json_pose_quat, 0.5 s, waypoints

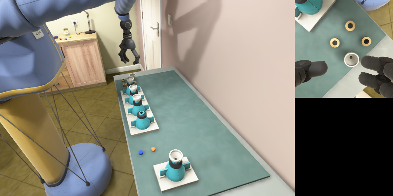R 580 216 175, -1 -1 -100, -70 71 0, 52, tips 0 -38 162, 15 36 163, -15 36 163. Base. Camera 551 -953 668, 9 81 -58, 99 -16 -6
{"arm": {"position": [0.580, 0.216, 0.175], "rotation": [0.006, 0.381, -0.925, 0.002], "gripper": 0.052, "thumb": [0.000, -0.038, 0.162], "index": [0.015, 0.036, 0.163], "middle": [-0.015, 0.036, 0.163]}, "base": [0.000, 0.000, 0.000]}

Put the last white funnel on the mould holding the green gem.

{"arm": {"position": [0.585, 0.259, 0.092], "rotation": [-0.002, 0.381, -0.925, 0.005], "thumb": [0.000, -0.039, 0.161], "middle": [-0.015, 0.036, 0.162]}, "base": [0.000, 0.000, 0.001]}
